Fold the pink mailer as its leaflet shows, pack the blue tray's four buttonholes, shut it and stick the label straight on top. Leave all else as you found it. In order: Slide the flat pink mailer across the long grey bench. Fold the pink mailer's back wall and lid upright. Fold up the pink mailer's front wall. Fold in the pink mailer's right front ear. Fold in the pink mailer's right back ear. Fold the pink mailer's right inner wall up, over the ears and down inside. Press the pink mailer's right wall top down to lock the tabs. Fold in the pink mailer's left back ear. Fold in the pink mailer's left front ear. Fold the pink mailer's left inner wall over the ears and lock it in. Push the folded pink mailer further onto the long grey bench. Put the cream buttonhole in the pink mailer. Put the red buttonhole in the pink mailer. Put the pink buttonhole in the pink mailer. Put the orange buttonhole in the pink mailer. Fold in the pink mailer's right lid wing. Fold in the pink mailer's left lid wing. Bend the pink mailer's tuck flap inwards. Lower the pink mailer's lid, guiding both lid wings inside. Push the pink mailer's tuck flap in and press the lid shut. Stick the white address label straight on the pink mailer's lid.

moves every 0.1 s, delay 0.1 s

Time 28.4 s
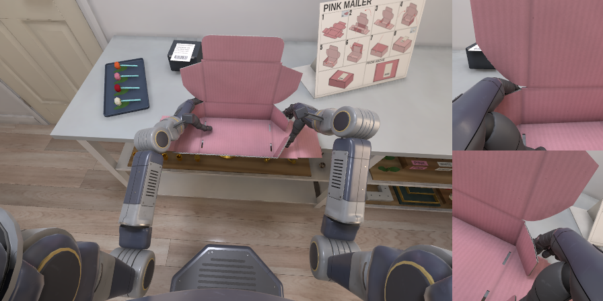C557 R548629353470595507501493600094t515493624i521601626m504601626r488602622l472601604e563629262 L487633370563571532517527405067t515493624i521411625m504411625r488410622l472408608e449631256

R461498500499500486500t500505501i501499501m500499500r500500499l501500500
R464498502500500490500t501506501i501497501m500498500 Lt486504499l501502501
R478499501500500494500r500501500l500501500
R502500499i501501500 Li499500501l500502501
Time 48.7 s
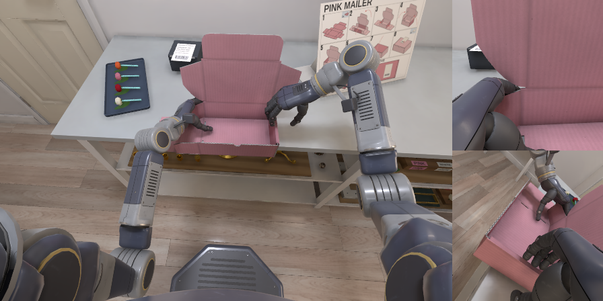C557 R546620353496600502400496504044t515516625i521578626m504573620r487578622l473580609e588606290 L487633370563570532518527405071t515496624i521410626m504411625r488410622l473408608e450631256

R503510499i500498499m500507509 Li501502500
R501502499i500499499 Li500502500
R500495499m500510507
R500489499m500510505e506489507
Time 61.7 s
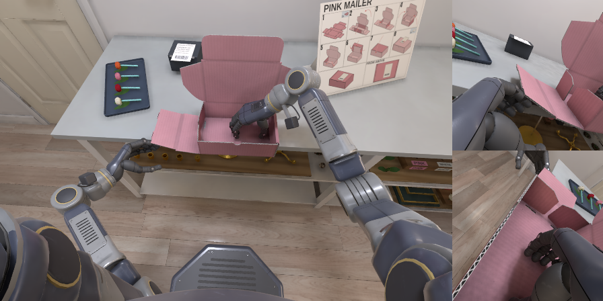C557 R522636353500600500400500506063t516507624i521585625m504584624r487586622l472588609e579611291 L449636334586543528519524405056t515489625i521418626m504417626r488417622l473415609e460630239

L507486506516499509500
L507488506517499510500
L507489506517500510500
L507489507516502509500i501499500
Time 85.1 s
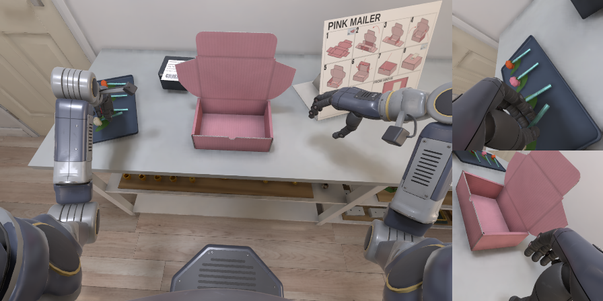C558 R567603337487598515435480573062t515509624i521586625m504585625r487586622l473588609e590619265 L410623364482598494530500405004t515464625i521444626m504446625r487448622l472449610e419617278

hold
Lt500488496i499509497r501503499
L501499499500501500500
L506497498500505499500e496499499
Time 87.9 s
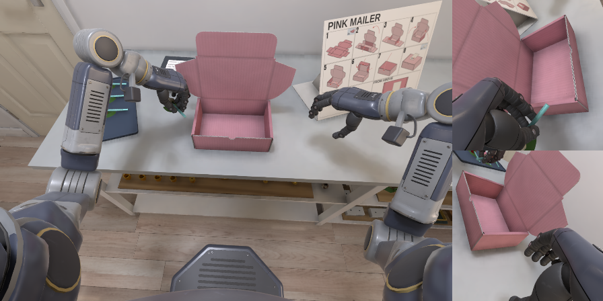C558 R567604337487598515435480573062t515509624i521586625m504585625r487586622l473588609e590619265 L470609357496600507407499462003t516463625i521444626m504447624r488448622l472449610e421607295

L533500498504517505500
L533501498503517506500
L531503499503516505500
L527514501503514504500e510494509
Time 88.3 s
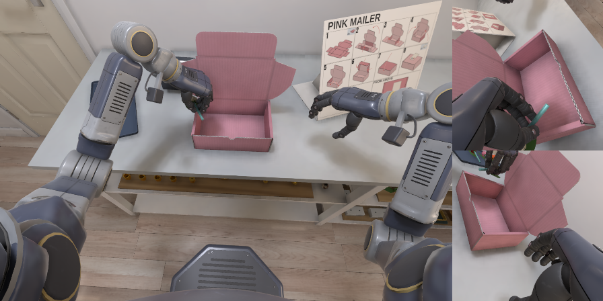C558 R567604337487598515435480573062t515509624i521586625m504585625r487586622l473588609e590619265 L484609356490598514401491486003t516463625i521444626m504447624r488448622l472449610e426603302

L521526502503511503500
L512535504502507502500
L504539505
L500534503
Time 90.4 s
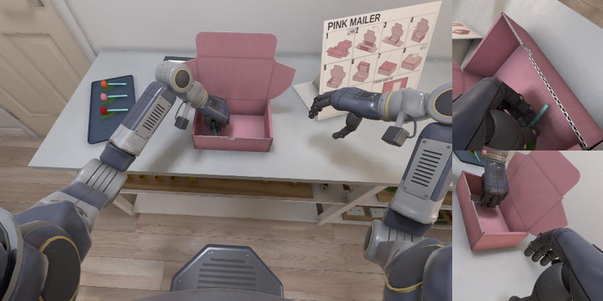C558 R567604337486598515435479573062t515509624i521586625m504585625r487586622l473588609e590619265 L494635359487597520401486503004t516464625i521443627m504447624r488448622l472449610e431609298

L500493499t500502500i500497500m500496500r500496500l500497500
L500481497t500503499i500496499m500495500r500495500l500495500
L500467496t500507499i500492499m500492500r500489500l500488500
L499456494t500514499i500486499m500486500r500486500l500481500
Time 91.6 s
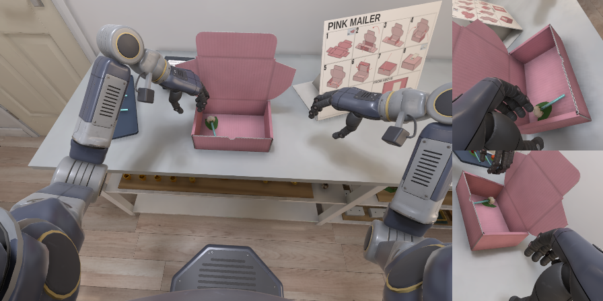C558 R567604337486598515435479573062t515509624i521586625m504585625r487586622l473588609e590619265 L475609356494599509404497472038t515480624i521427625m504427625r488426622l473424609e423605298

L465501500496482495500
L466500499497483494500
L466500500497483494500
L466502501497482496500
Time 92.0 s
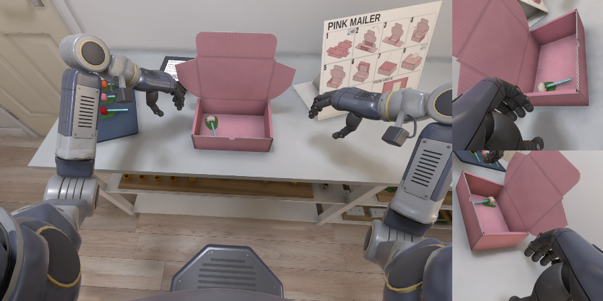C558 R567604337486598515435479573062t515509624i521586625m504585625r487586622l473588609e590619265 L461610356501600503415503447038t515480624i521427625m504427625r488426622l473424609e419610291

L467503503497482497500
L469503506498482499500e492502491
L470504509499482502500
L471505512500482504500
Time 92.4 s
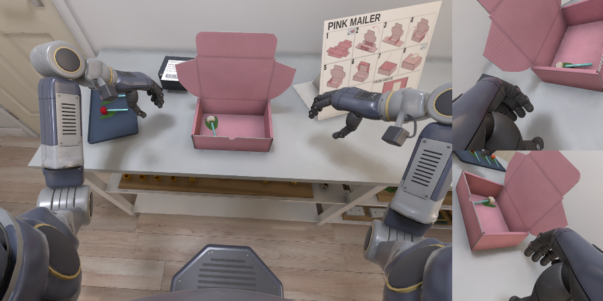C558 R567604337487598515435480573062t515509624i521586625m504585625r487586622l473588609e590619265 L447611359504600500433503426038t515480624i521427625m504427625r488426622l473424609e416612285

L473506513501482504500
L474506513501482505500
L473506514501482505500
L473506514501482505500
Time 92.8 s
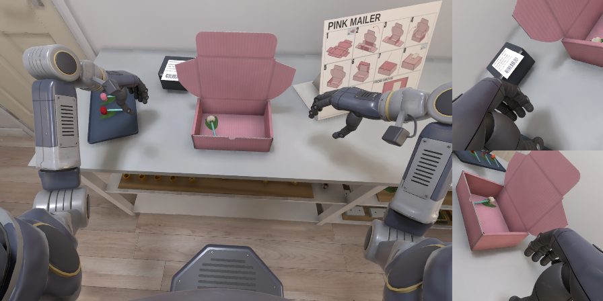C558 R567603337487598515435480573062t515509624i521586625m504585625r487586622l473588609e591619265 L434614365498600501456500410038t515480624i521427625m504427625r488426622l473424609e415612284

L473506513501482505500
L474506513501482505500
L474506514501482505500
L474506514501482505500
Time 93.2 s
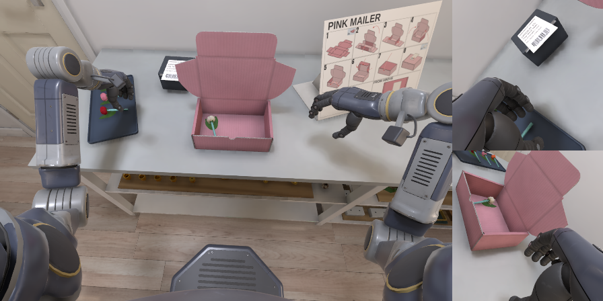C558 R567603337487598515435480573062t515509624i521586625m504585625r487586622l473588609e591619265 L422617371491600500482499402038t515480624i521427625m504427625r488426622l473424609e415611284

L474506514501482505500
L474506513501482505500
L475506512501483505500
L479505511501486504500
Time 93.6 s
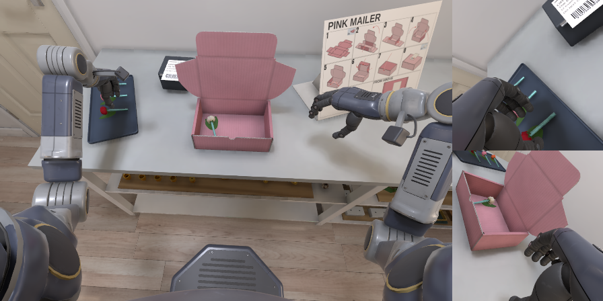C558 R567603337487598515435480573062t515509624i521586625m504585625r487586622l473588609e591619265 L410620377484599497510499400038t515480624i521427625m504427625r488426622l473424609e415610287

L484503508500489503500e497493506
L491501504
L497499500501498501500
hold
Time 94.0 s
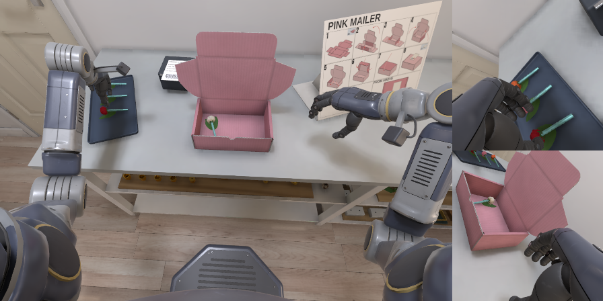C558 R567604337487598515435480573062t515509624i521586625m504585625r487586622l473588609e591619265 L404622381481598495523500403038t515480624i521427625m504427625r488426622l473424609e414607289

hold
hold
hold
L501500499
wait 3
L501509499t500495500i500505500m500505500r500506500l500505500
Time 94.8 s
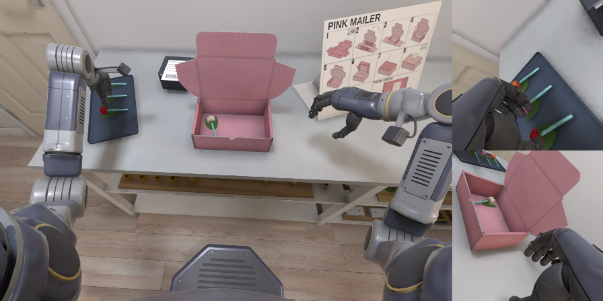C558 R567604337487598515435480573062t515509624i521586625m504585625r487586622l473588609e590619265 L404622380481598496523500403038t515480624i521427625m504427625r488426622l473424609e414608289

L501519499
L501524499i500505500m500505500r500506500l500505500
L501523499t499497500i500505500m500505500r500506500l500505500
L501520499t499497500i500505500m500505500r500506500l500505500
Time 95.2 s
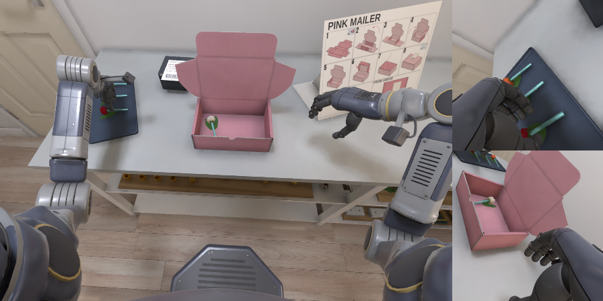C558 R567604337487598515435480573062t515509624i521586625m504585625r487586622l473588609e590619265 L405630380481598496523500403028t516476624i521432625m504432625r488433622l473430609e416611287

L500516499t500497500i500505500m500505500r500506500l500505500
L500509499t500497500i500505500m500505500r500506500l500505500
Lt500496500i500505500m500505500r500506500l500505500
Li500505500m500505500r500506500l500505500
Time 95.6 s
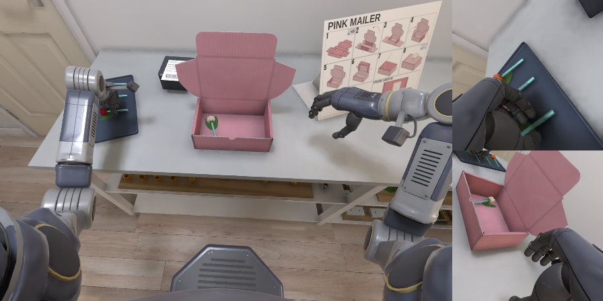C558 R567604337487598515435480573062t515509624i521586625m504585625r487586622l473588609e590619265 L405635381481598496523501403018t515472624i521438626m504439625r488441622l473436609e417613284

Lt500496500i500506500m500505500r500506499l500505500
Lt500496500i500506500m500505500r500506499l500505500
Lt500496501i500506500m500505500l500505500
Lt500496500i500506499m500505499l500505500
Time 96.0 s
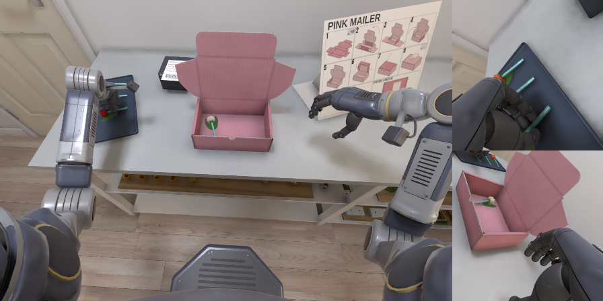C558 R567604337487598515435480573062t515509624i521586625m504585625r487586622l473588609e590619265 L405635381481598496523501403008t515468624i521444626m504445626r488448621l473443609e417613284

L500499499t500497499i500503498m500500499r500503500l500506500
L500487499t501493497i500504498m501500499
L500473499t501489496i499506497m501500499r500502499
L500466499t500492498i499504499m500501500
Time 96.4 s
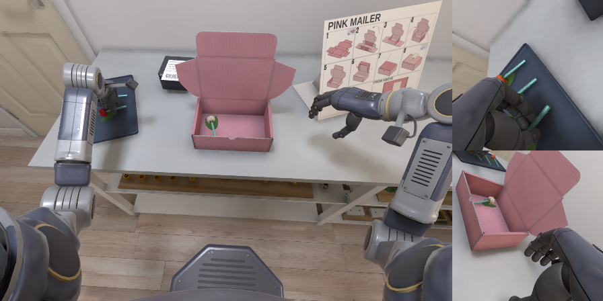C558 R567604337487598515435480573062t515509624i521586625m504585625r487586622l473588609e591619265 L405632381481598496523500403005t516467624i521446625m504447624r487450622l473449609e417612285

L500470499r500502499
L500482499t500494498r500501499
Li500506498
hold
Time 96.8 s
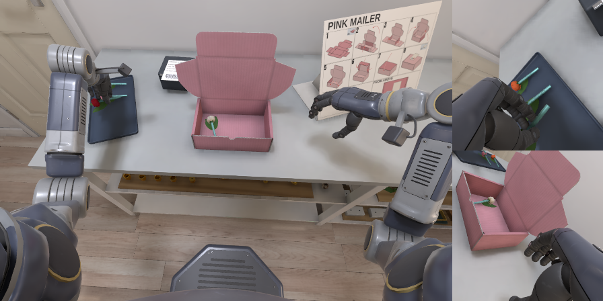C558 R567604337487598515435480573062t515509624i521586625m504585625r487586622l473588609e590619265 L405622380481598496523500403004t515466624i521445626m504448624r487449621l473449609e415608289

hold
L508497495500505498500
L517494490500510497500e497502495
L522492487499515497500
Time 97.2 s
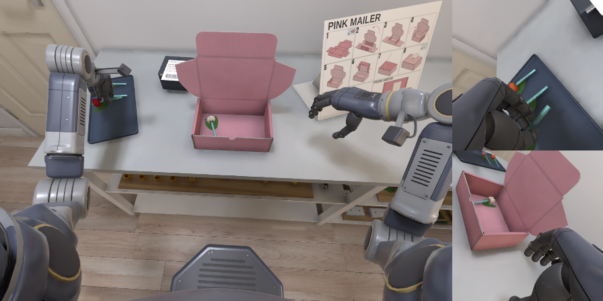C558 R567604337487598515435480573062t515509624i521586625m504585625r487586622l473588609e591619265 L407621379483598497518500402004t515466624i521446626m504448624r487449621l473449609e415609288

L525491485499517496500
L527491485500518495500t500492498
L527491485500518495500t500491498
L526491484499518495500t500490497i500506497
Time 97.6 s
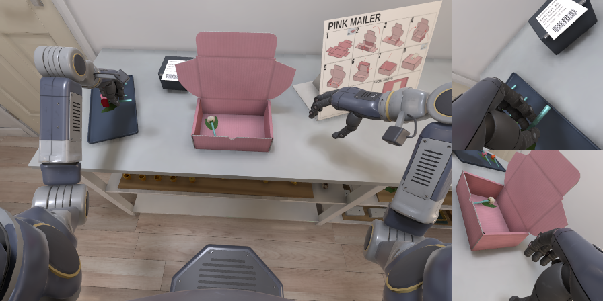C558 R567603337487598515435480573062t515509624i521586625m504585625r487586622l473588609e591619265 L419618373488599500492499400004t515466624i521446626m504448624r487449621l473449609e414611285

L526491484499519495500
L527492485499519495500t500489497i499508497m500502499r501502499l500501500
L527492485499518495500t500490497i499508498
L527491485499518495500
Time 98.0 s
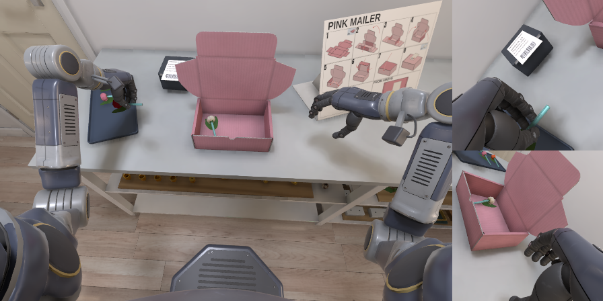C558 R567603337487598515435480573062t515509624i521586625m504585625r487586622l473588609e591619265 L431614367495600501465499406003t515465624i521446625m504449624r487449621l473450609e415612284

L526491485500518496500
L526491485500518496500t500491497m500501500
L527492485499518495500t500490497
L529492487500518496500t500492498i499507498r500502499e500496505
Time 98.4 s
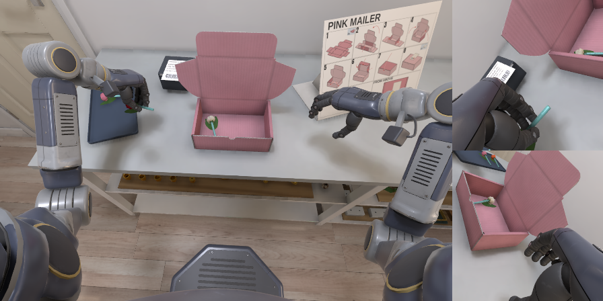C558 R567603337487598515435480573062t515509624i521586625m504585625r487586622l473588609e591619265 L442611361502600501441502420003t515466624i521446626m504449624r488449621l473450609e416612285

L531494489501519497500t500493498i500506498
L535496491502519499500m501500500
L538498494503518501500i500505498
L541500497504518502500
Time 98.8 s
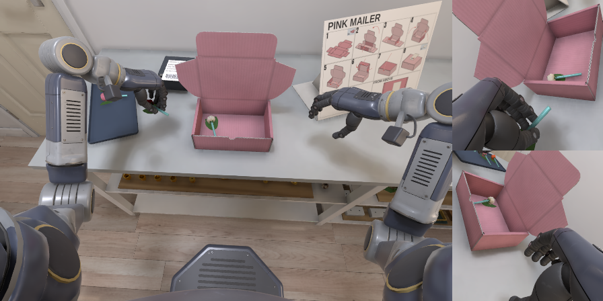C558 R567604337487598515435480573062t515509624i521586625m504585625r487586622l473588609e590619265 L457609356505600502420505440004t515466624i522447626m504449624r488449621l473450609e417611287

L542501498504518502500
L542501498504517503500
L541501498505517503500
L541501498505518502500
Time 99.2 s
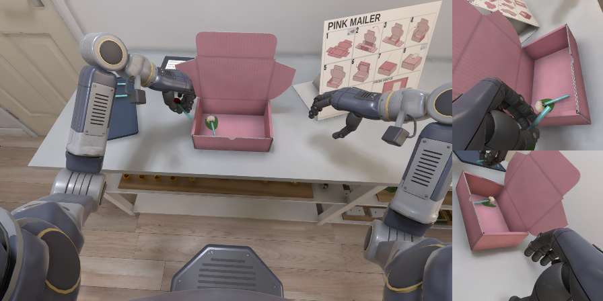C558 R567604337487598515435480573062t515509624i521586625m504585625r487586622l473588609e590619265 L475609356502600508407504463004t515466624i521446626m505449624r488449621l473450609e422609293

L542501498505518502500t500491498i499506498
L542500498505518503500t500490497m499501499
L540502498505517503500t500489497i499507497e514489517
L536512500505515502500e513494511
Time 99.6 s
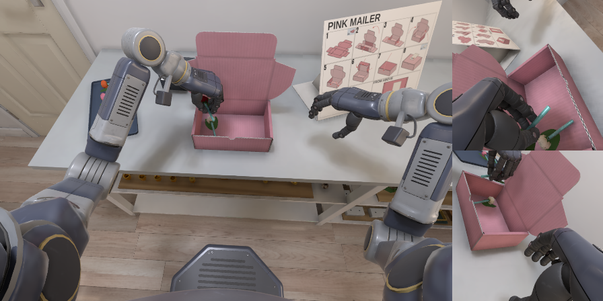C558 R567604337487598515435480573062t515509624i521586625m504585625r487586622l473588609e590619265 L494610356500599514400502490003t515466624i521446626m504449624r487449621l473450609e428605301

L529524502504512501500
L516534504502507500500
L505539505501503500500
L499536504t500492498i500506498
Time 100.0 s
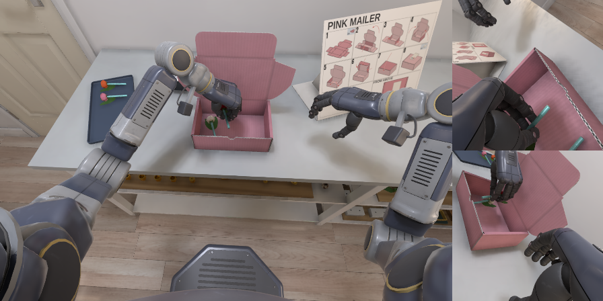C558 R567604337486598515435479573062t515509624i521586625m504585625r487586622l473588609e590619265 L504621357501598518400500506003t515466624i521446626m504449624r487449621l473450609e433605302

L499529502t500493498i500505498m501500500
L499521500
L499516500
L499509499
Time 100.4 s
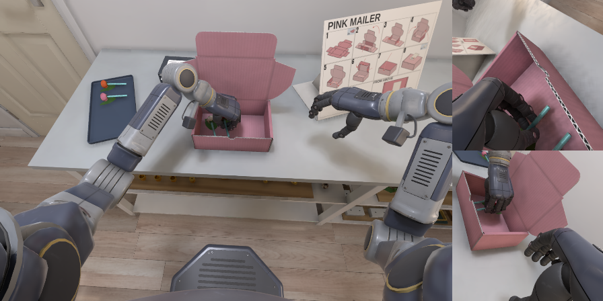C558 R567604337487598515435479573062t515509624i521586625m504585625r487586622l473588609e590619265 L504633359501598519400500506004t515466624i521446625m504449624r487449621l473450609e434610298

hold
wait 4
L499499499
hold
hold
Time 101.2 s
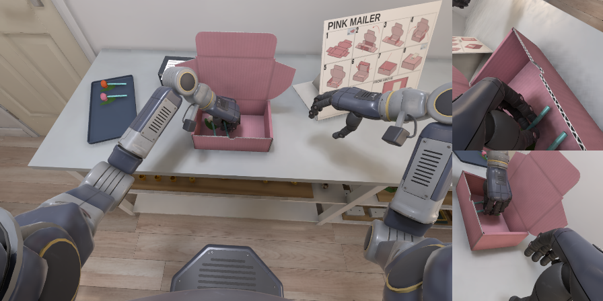C558 R567604337486598515435479573062t515509624i521586625m504585625r487586622l473588609e590619265 L504635359501598519400500506004t515466624i521446625m505449624r487449621l473450609e434611297

hold
Lt500496499i500503499r500501500
L500498499t500499500i500501500r500501500
L500496499t500502500i500498500m500498500r500498500l500498500
L499493499t500503500i500497500m500497500r500497500l500497500
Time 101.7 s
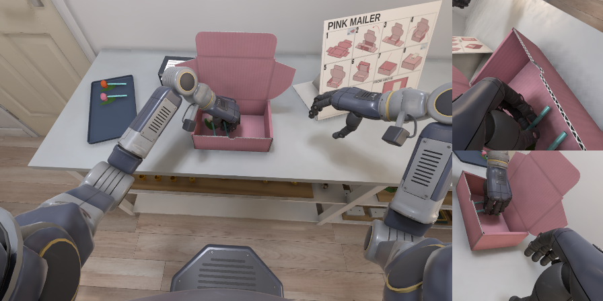C558 R567604337486598515435479573062t515509624i521586625m504585625r487586622l473588609e590619265 L504635359501598519400500506005t515467624i521445626m505449624r487448622l473450609e434611297

L499482498t500504500i500496500m500495500r500496500l500495500
L499469496t500507500i500490500m500489501r500492499l500489500
L499457494t500513500i500484500m500484501r500482500l500482500
L497452493500499500500t500509500m500486501l499485501e495481517
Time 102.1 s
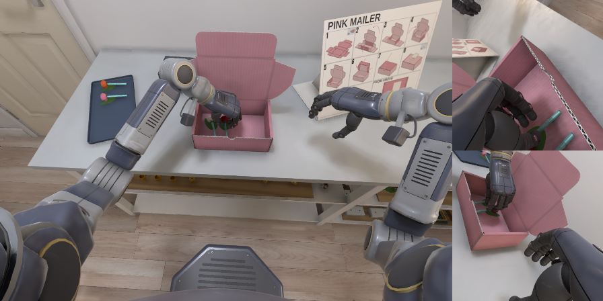C558 R567604337486598515435479573062t515509624i521586625m504585625r487586622l473588609e590619265 L504627358501598519400500506015t515472625i521440626m505443624r487444621l473444609e434609299

L486459494498494499500t500504500m500490501r500489501l500490500
L473472497497489498500l500493500
L465486499496485497500r500498500
L461496500495483497500
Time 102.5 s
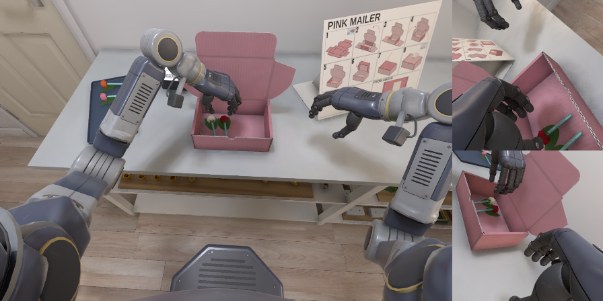C558 R567603337486598515435479573062t515509624i521586625m504585625r487586622l473588609e590619265 L498610356501598517400501497038t515480625i521427626m505427626r487427622l473427610e430604303

L459500500495483497500
L459500500495483498500
L459501500495483498500
L459501500495483497500
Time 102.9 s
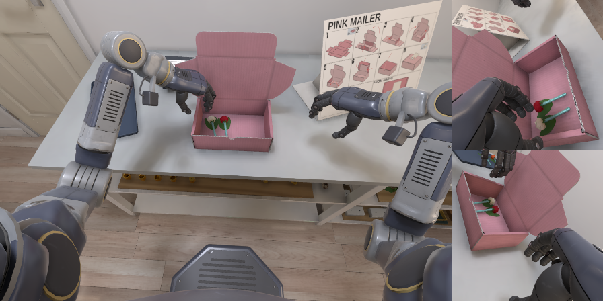C558 R567603337486598515435479573062t515509624i521586625m504585625r487586622l473588609e590619265 L480609356502599510404505472038t515480625i521427626m505427626r487426622l473425610e424608296

L460501500495483497500
L460500501495483498500e488503487
L460501502496483498500e488501488
L461501503496483499500
